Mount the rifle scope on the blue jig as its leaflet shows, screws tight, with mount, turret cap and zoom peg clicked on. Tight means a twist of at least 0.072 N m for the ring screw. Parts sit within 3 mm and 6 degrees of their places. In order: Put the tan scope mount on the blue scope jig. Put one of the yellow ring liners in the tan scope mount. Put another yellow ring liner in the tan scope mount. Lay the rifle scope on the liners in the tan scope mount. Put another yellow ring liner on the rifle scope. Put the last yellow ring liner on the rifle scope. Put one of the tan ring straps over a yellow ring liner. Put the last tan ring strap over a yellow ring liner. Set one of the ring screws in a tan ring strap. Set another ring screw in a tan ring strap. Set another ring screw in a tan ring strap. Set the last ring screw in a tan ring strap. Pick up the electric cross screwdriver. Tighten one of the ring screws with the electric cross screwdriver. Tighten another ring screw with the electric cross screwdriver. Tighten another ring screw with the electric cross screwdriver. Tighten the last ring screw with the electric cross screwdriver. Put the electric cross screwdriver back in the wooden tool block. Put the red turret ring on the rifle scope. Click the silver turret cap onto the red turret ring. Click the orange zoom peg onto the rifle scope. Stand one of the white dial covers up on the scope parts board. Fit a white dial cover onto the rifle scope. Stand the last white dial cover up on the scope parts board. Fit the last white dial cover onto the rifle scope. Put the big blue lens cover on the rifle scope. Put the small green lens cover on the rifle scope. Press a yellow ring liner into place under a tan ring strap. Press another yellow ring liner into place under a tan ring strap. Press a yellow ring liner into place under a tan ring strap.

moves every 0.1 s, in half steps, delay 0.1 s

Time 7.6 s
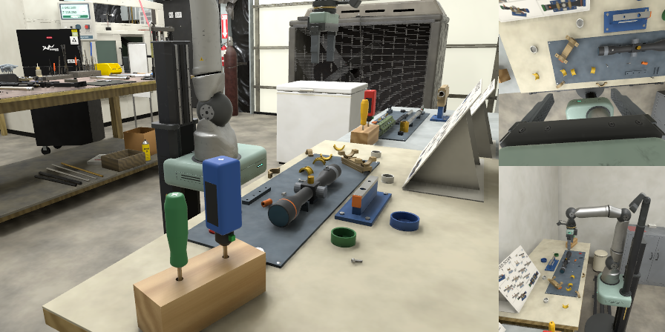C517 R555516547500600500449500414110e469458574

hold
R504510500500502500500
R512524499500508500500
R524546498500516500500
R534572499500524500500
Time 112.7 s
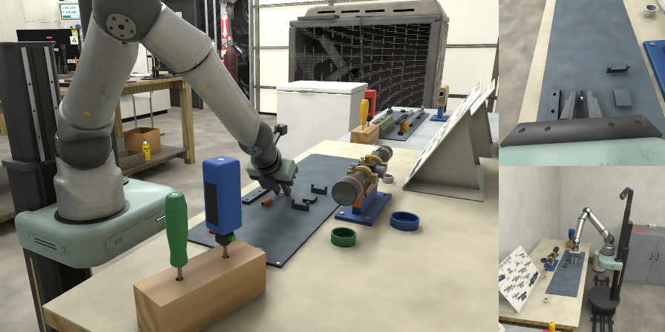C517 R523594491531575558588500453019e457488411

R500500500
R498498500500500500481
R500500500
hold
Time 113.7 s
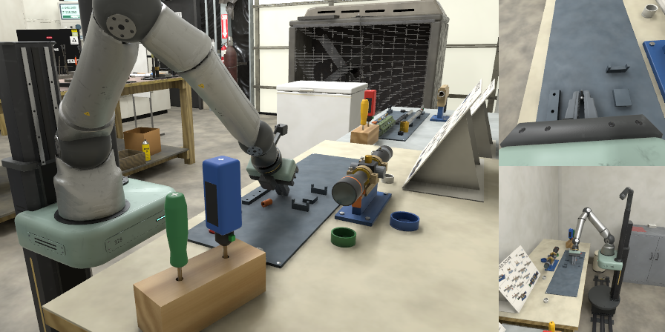C517 R524594491531575558588500453008e457488411

R500472502
R500476500
R500482500
R500486500
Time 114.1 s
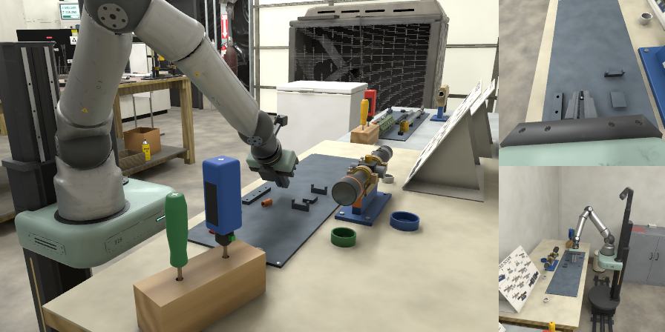C517 R524589491531576558588500453008e454485413

R500486500
hold
R500498500
hold
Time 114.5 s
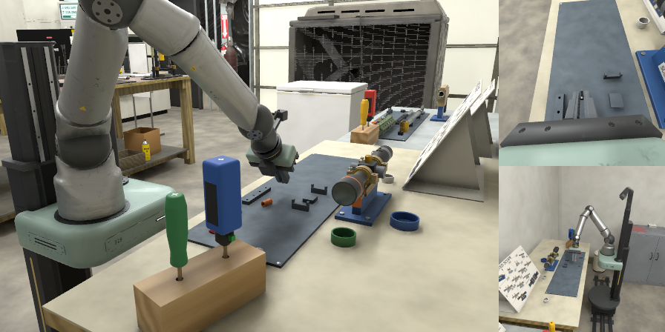C517 R524586491531576558588500453008e452483413

hold
B500502500
B500508500
B500516500
B500524500
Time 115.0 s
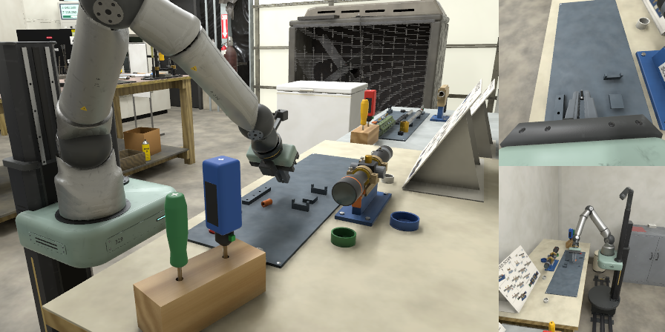C517 R524586492531575558588500453008e452483414

B500532500
B500540500
B500547501
B500553501
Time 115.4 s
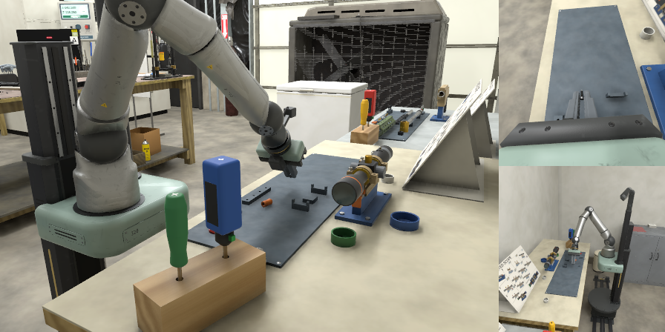C517 R531586504531575558588500453008e459483426

B500557500
B500561500
B501565501
B501568501
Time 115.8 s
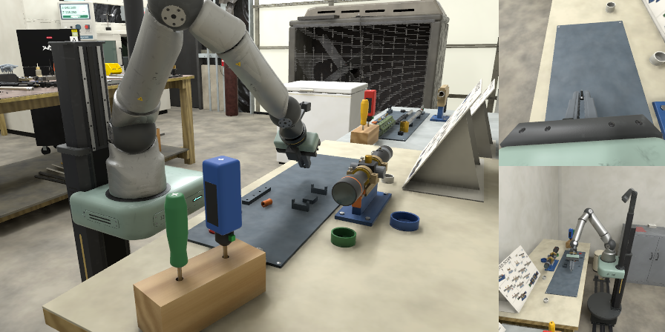C517 R543586525531575558588500453008e472483447

B500570500
B500570500
B501569501
B501567501
